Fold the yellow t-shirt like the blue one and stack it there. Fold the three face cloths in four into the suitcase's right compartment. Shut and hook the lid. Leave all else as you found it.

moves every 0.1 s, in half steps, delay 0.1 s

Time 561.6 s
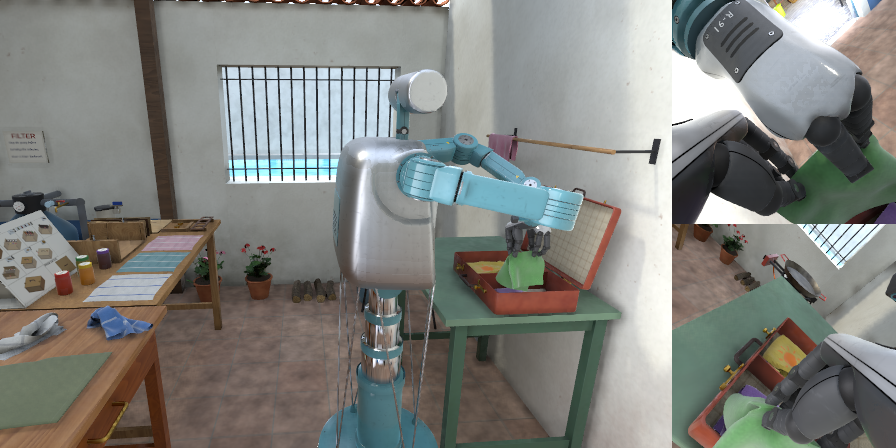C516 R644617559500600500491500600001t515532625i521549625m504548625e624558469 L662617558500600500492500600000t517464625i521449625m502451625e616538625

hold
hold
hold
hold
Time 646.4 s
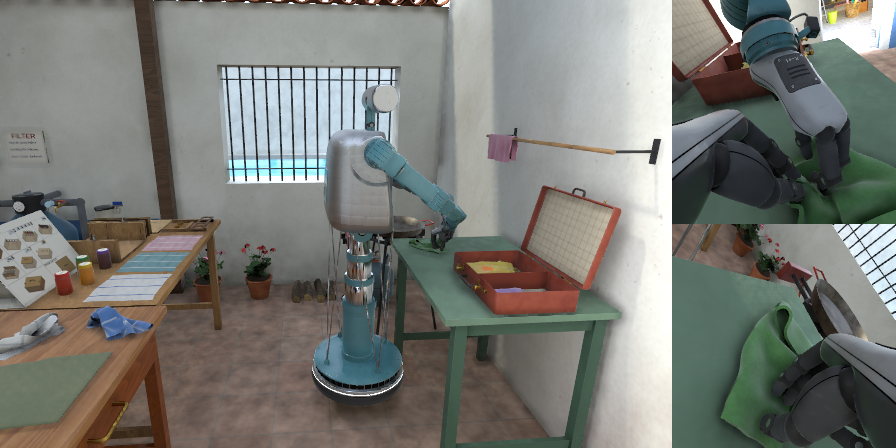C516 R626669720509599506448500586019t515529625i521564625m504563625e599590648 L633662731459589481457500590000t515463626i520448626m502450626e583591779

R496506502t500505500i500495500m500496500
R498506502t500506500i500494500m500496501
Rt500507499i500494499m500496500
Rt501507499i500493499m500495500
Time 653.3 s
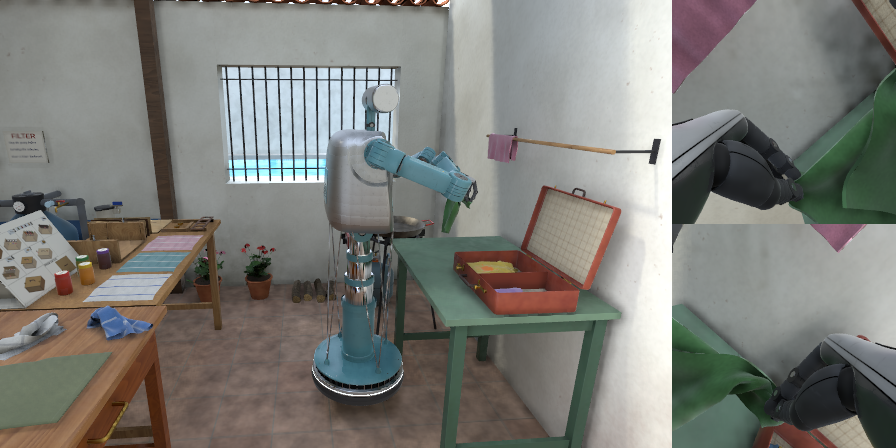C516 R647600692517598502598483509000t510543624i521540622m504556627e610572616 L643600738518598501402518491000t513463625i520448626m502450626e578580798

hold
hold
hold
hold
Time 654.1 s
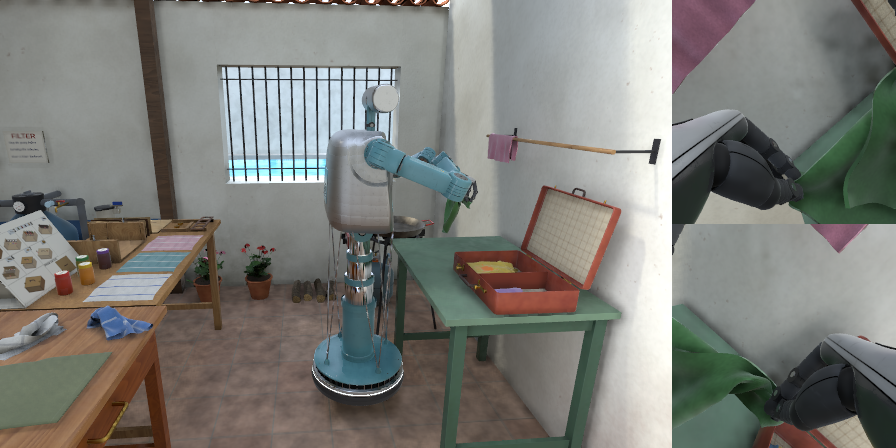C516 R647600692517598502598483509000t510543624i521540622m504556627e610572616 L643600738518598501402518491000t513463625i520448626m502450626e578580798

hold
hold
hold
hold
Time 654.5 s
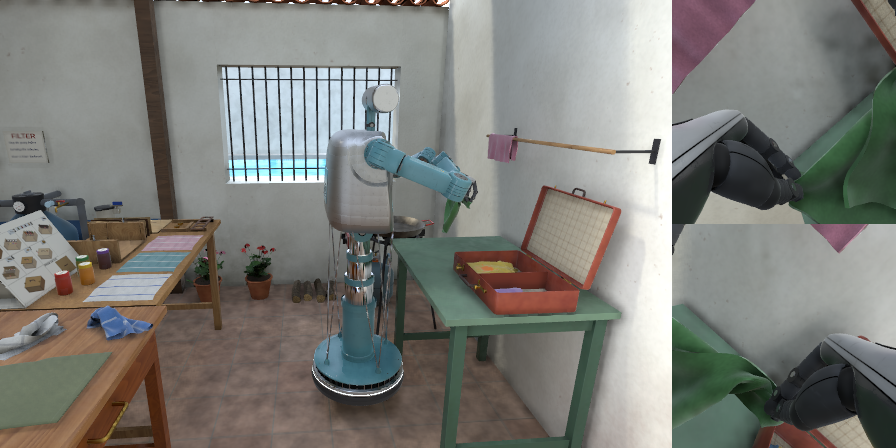C516 R647600692517598502598483509000t510543624i521540622m504556627e610572616 L643600738518598501402518491000t513463625i520448626m502450626e578580798

hold
hold
hold
hold
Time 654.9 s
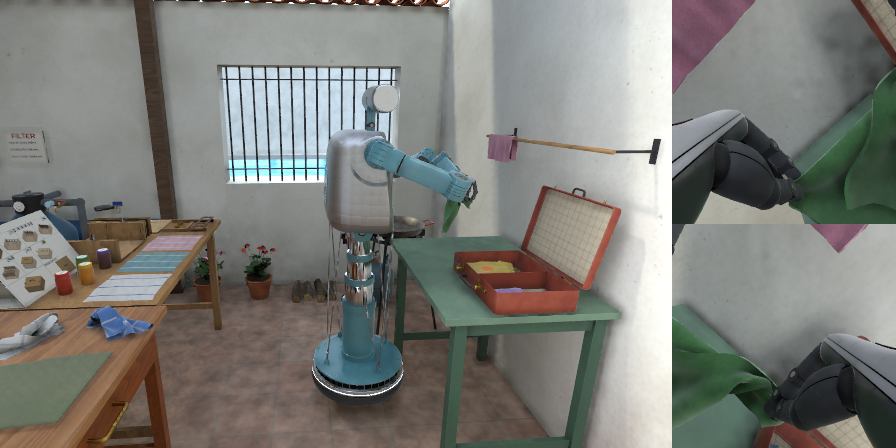C516 R647600692517598502598483509000t510543624i521540622m504556627e610572616 L643600738518598501402518492000t513463625i520448626m502450626e578580798

hold
hold
hold
hold
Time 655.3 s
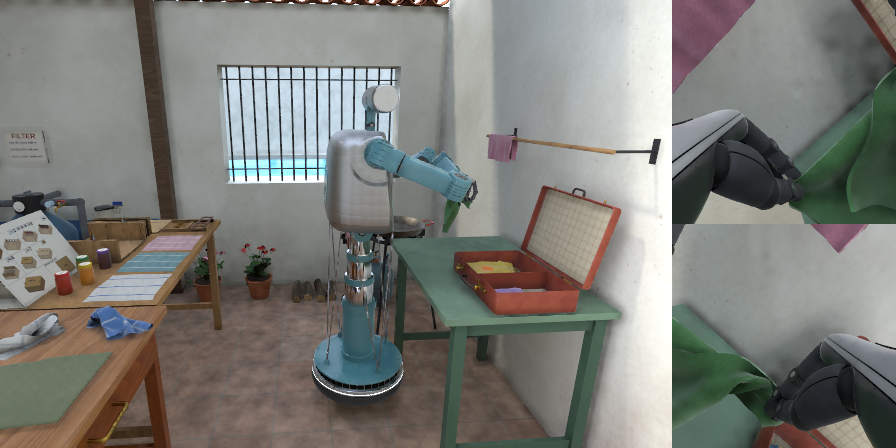C516 R647600692517598502598483509000t510543624i521540622m504556627e610572616 L643600738518598501402518492000t513463625i520448626m502450626e578580798

hold
hold
hold
R520504502 L522506499
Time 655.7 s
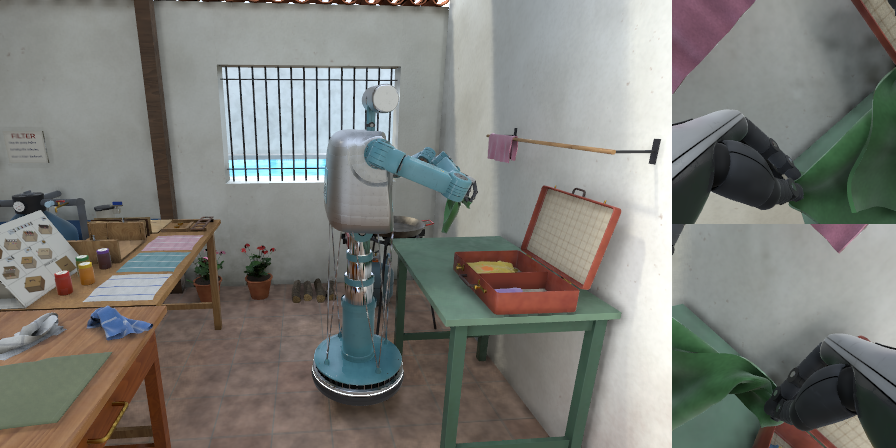C516 R647600692517598502598483509000t510543624i521540622m504556627e610572616 L643600738518598501402518492000t513463625i520448626m502450626e578580798

R541510503 L544510497
R553512504 L554512495
R553512504498500500500 L552512496502500500500e522492481
R549510504 L550512496
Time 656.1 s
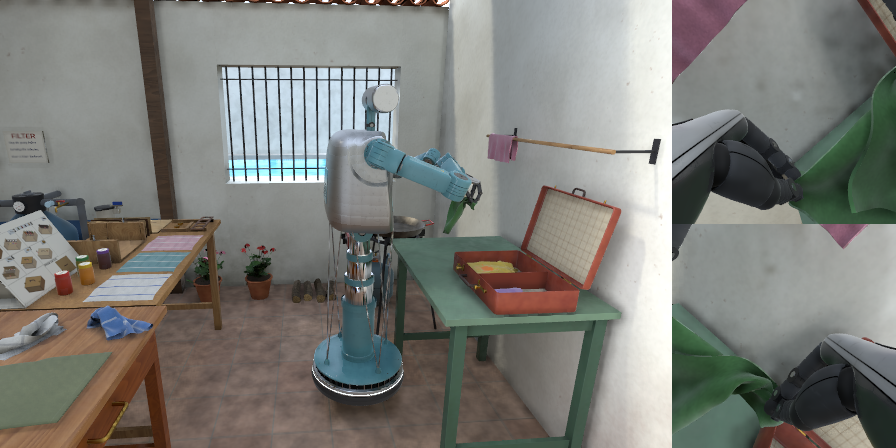C516 R654602692517599502598483509000t510543624i521540622m504556627e610572617 L650602738517598501402517491000t513463625i520448626m502450626e580580795

R547512504 L548514496500500500500
R540522501 L542522497
R534530498e498504502 L534530498
R528536499e498506502 L528536499
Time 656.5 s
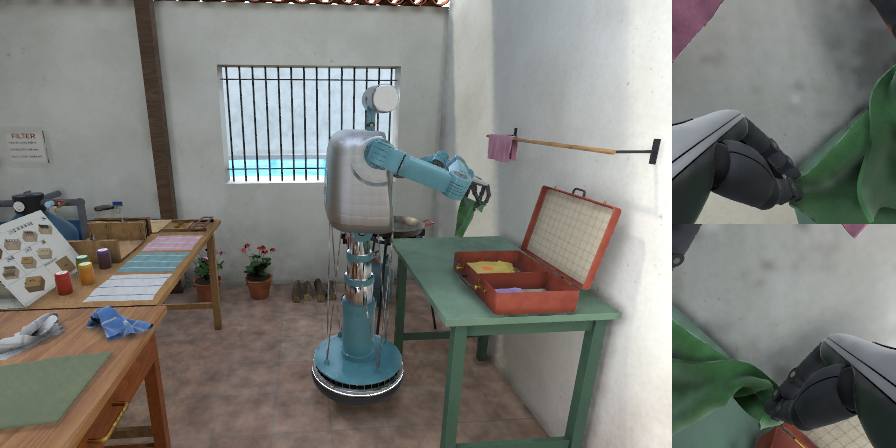C516 R664605693517599501598483509000t510543624i521540622m504556627e610572620 L660605737517599502402517491000t513463625i520448626m502450626e584579790

R526534499e497508504 L526536499
R526536499e497512506 L526536501
R522536499e497512506 L522534499500500500500
R502540498e492518499 L501540496
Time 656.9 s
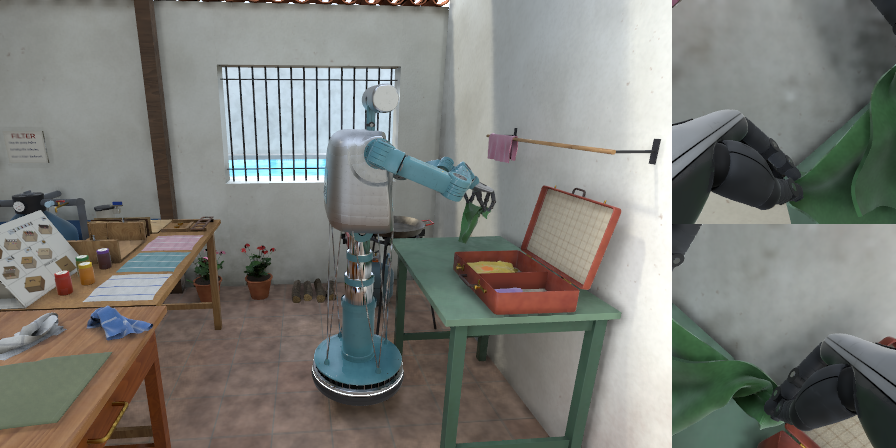C516 R670612692517599501598483509000t510543624i521540622m504556627e610573621 L666613736517599502402517492000t513463625i520448626m502450626e585581787

R479544495e487524490 L479544493
R467546490e484528484 L465546494
R463546492e484528484 L463546492
R465548492e484526484 L465546492
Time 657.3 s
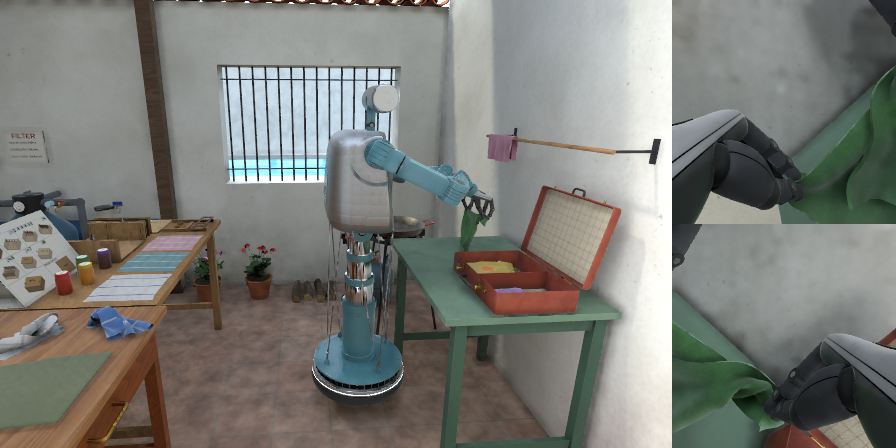C516 R667622691517599501598483509000t510543624i521540622m504556627e608578620 L663622735517599502402517492000t513463625i520448626m502450626e582585787

R465548492e484526486 L465548492
R463542492e482524486 L463544492
R461540491e482522486 L461540493
R461538491 L459538493
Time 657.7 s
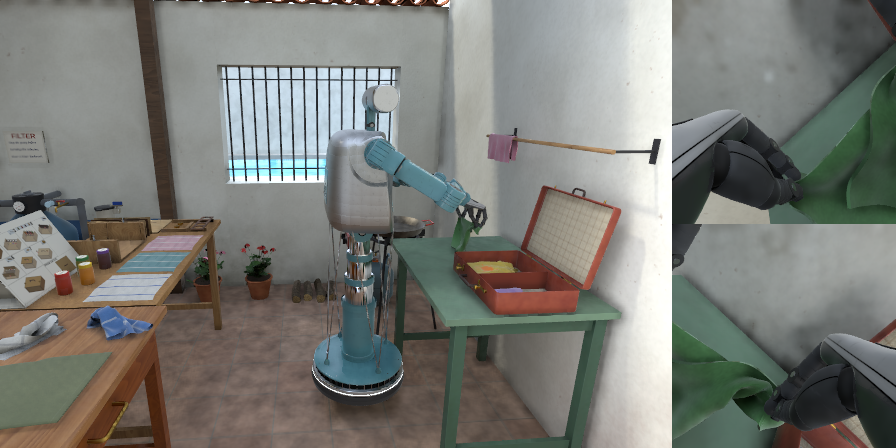C516 R660631690517599501598483509000t510543624i521540622m504556627e604583617 L656632734517599502402517492000t513463625i520448626m502450626e577590788

R459540493 L459538493
R459538493 L459538495
R459538493 L459538495
R461538491 L459538493
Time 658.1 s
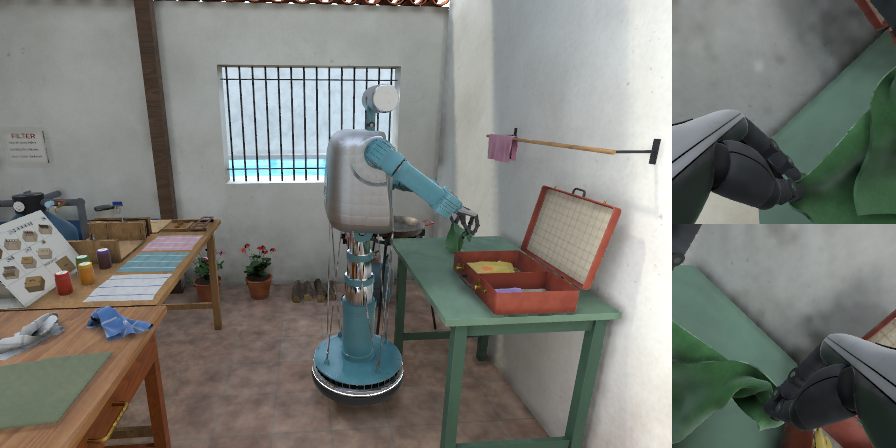C516 R651639688517599501598483509000t510543624i521540622m504556627e600588614 L647640733517599502402517492000t513463625i520448626m502450626e571595789

R459538493 L459538493
R459536493 L459534493
R459532495e485516494 L459532495
R459530495e487514494 L459530497
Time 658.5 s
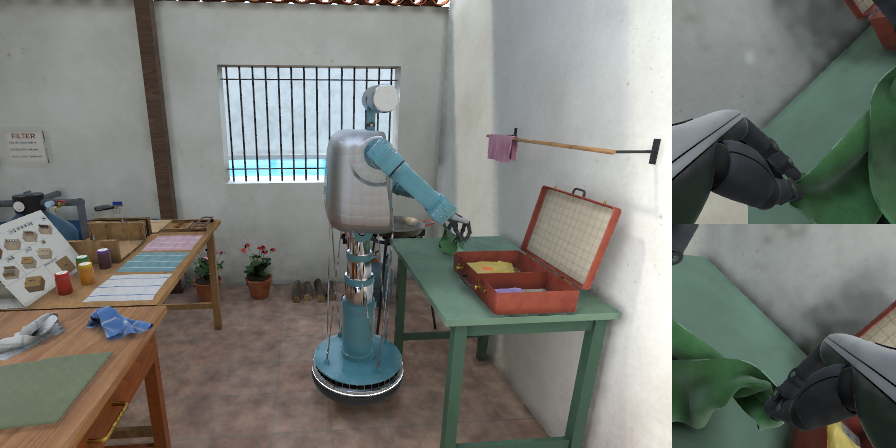C516 R642647687517598501598483509000t510543624i521540622m504556627e595593612 L638647731517599502402517492000t513463625i520448626m502450626e565599790

R461528495e483516494 L459530497e479508507
R459530495e481518496 L459530495
R459530495e481516496 L459530495
R459530495 L459528495
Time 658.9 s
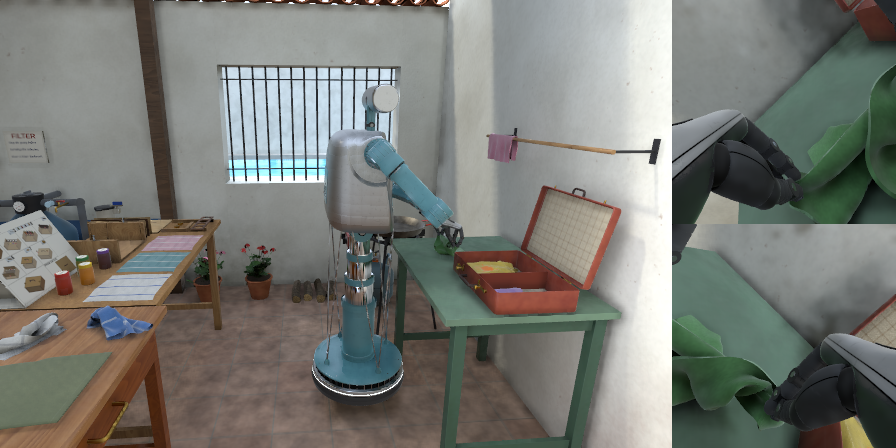C516 R634653686517598501598483509000t510543624i521540622m504556627e592597611 L630654731517599502402517492000t513463625i520448626m502450626e560601791

R459528495 L459528495
R451530496 L451530496
R445530495 L445530495
R441530493e475518497 L441530495
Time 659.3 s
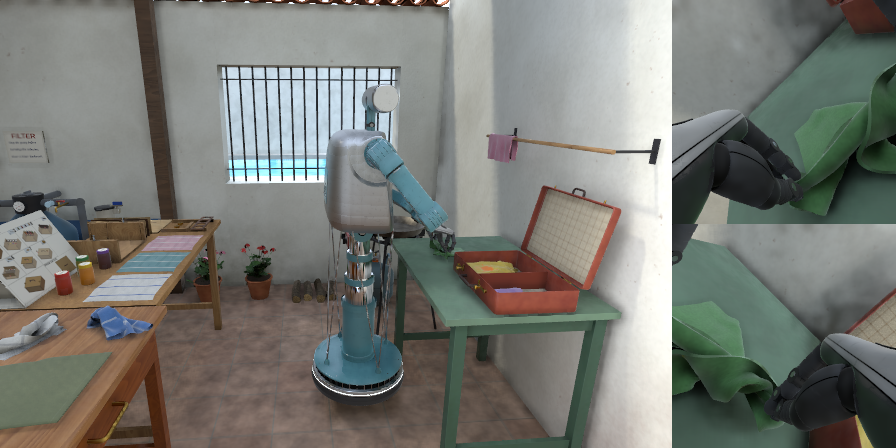C516 R625660685517599501598483509000t510543624i521540622m504556627e587601610 L620660730517599502402517492000t513463625i520448626m502450626e554603791

R441530493 L441528493
R443526493 L443526493
R445522495 L447522494e474506503
R465514496 L466514498
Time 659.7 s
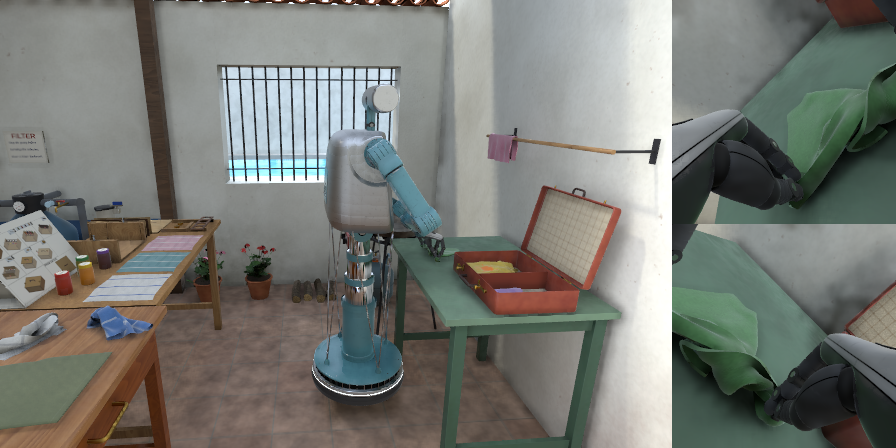C516 R612666684517598501598483509000t510543624i521540622m504556627e581605610 L608666729517599502402517492000t513463625i520448626m502450626e546606792

hold
R500500500
L500500500
Rt508526488i498491495 Lt505468486
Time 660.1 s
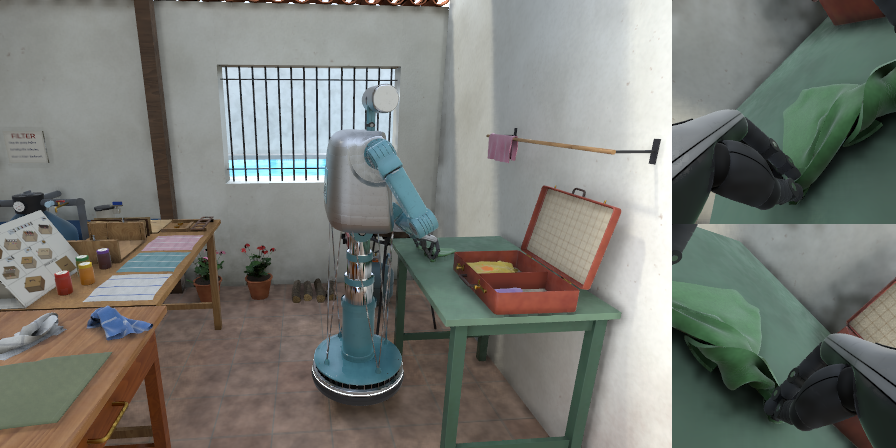C516 R608667684517599501598483509000t510543624i521540622m504556627e579606610 L604667728517599502402517492000t514463625i520448626m502450626e545606792

R500498498t507516493i500500499m500492495 L498498500t504478491i500510495m502504496
R498498498t505494500i501515503m500506498 L498496500t502498497i501494499m501490499
R496496500t505485501i501524504m500511499 L496496500t501513499i500483500m501484500
R496496500t505481502i501522503m501512498 L496496500t501516499i499482500m501487499
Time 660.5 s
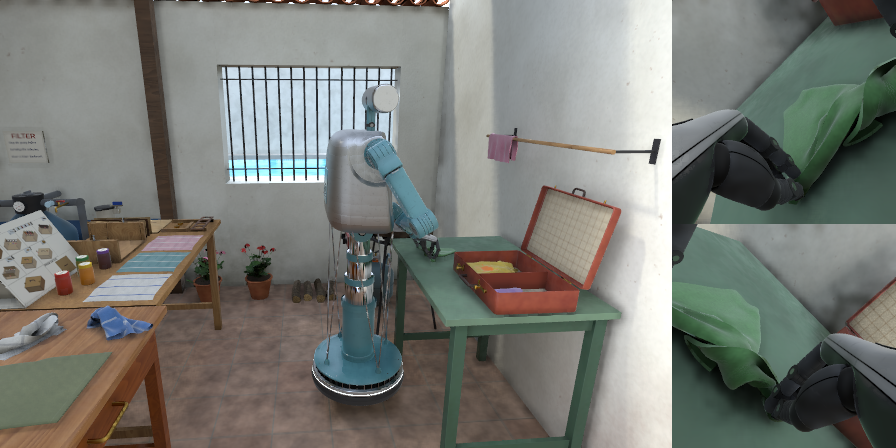C516 R607667684517599501598483509000t511544623i521544623m503558627e579606609 L603667728517599502402517492001t514462625i522446625m503447625e544606792

R496494500t503482501i499519501m501511499 L496496499t500515500m501487499
R496494499t500491500i499515499m501508498 L498496498t500506500i500495500m500493500
Ri498511499 L498496498i501500500
R498496500i499507500 L496494500i500501500
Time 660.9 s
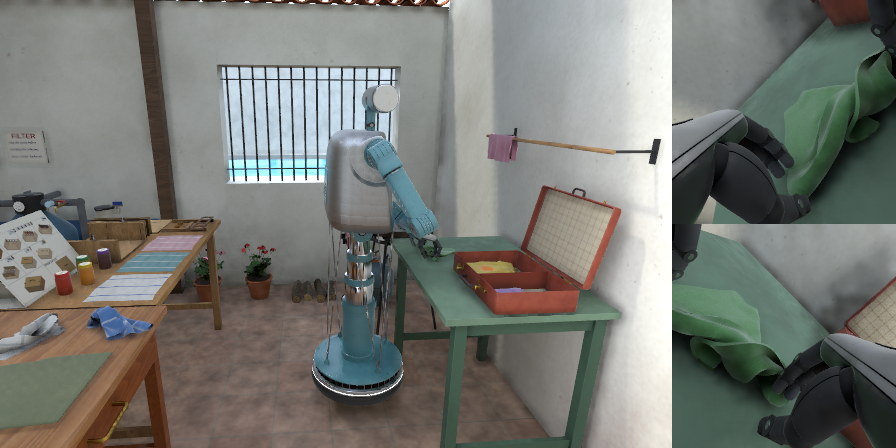C516 R606666684517599501598483509032t515524624i521570625m504573625e579606609 L602666728517599502402517492033t515477624i521429625m504430625e544606793

R496496500i500498501m500497501 L496494500t500499500i500501500
R496496500i501495501m499496501 L496496500m500501500
L498498498
hold
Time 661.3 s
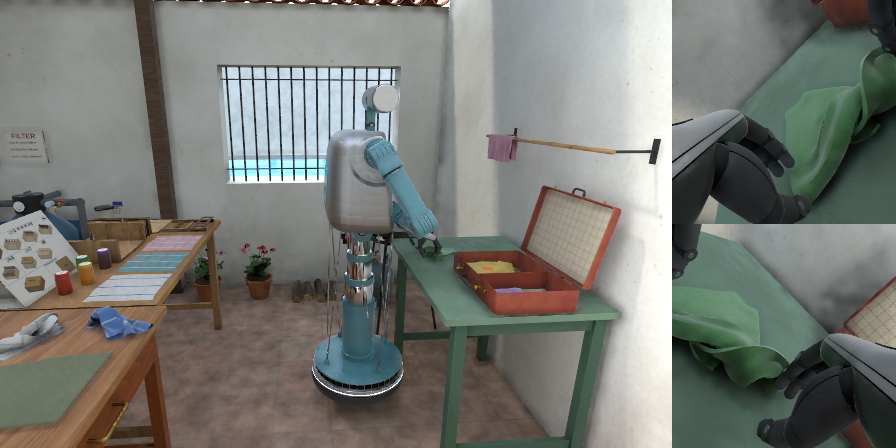C516 R606665684517599501598483509035t515523624i521573625m504572625e579606609 L602665728517599502402517492032t515477624i521430625m504429625e544606793

Ri500499500
hold
R500496500t500497500i500503500m500503500 L500496500t500503500i500497500m500496500
R498476500t500496500m500504500 L500478500t500504500i500496500
R498458500t500497500i500503500e513490494 L500460500
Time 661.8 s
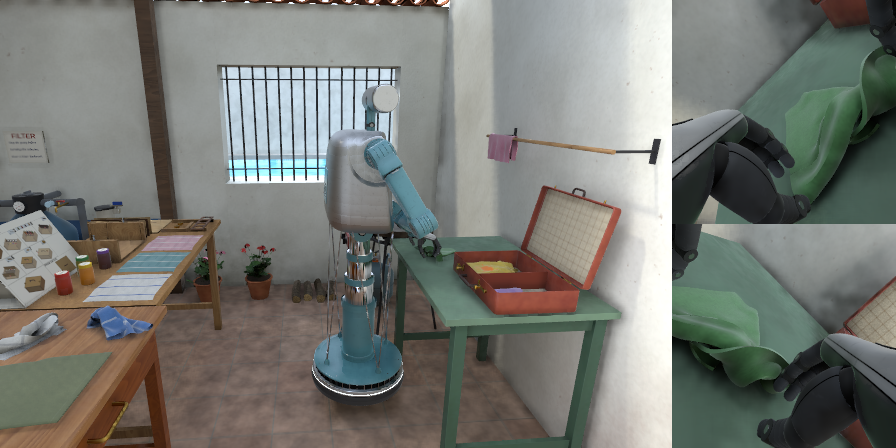C516 R606665684517599501598483509034t515522624i521571626m504571625e579606609 L602665728517599502402517492033t515477624i521429625m504429625e544606793

R500448500502502500500e516488496 L500450500500500498500
R500450500502500500500e513488494 L502450502500502498500
R500462502500488502500 L513462506500514502500
R503476506498476502500 L526474511500528504500
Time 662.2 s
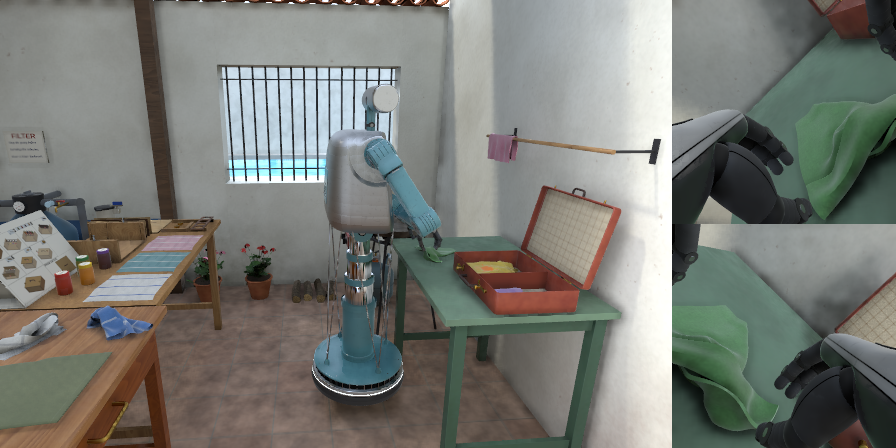C516 R605655684517598502598483509040t515520624i521574626m504575625e581604608 L602655728518598501402518492039t515480624i521426625m504426625e544604795

R507482507496470502500 L534482514500534504500
R507482507497468504500 L534482514500536504500
R505482507499468504500 L532482514500536504500e527448539
R505482507500468504500 L532482514500536504500e529446537
